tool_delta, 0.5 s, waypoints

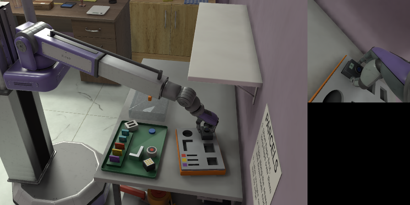R 247 934 1052, 0 100 0, 100 0 4, 23, tips 15 15 122, 15 73 123, 7 32 70, -8 29 64, -17 31 56. Base. Camera 997, 0 59 80, 100 0 0

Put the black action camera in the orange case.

R500500512500499501485t502520496i502479496m500500500r500500499l501500500 B500500500
